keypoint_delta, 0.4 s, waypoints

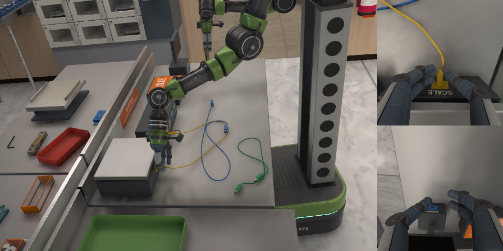R -8 713 1734, -8 100 -1, 2 0 -100, 29, tips 0 -24 145, 12 23 146, -12 23 146. L -204 814 978, -2 100 0, -21 0 -98, 18, tips 0 18 145, 12 -17 147, -12 -17 146. Base. Camera 866, -8 56 82, 99 14 0

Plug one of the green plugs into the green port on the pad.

R500500500500500505500500496t500500500i500500501m500500501 L590472487511498487494502480t500499500i500501500m500501500 B500500500
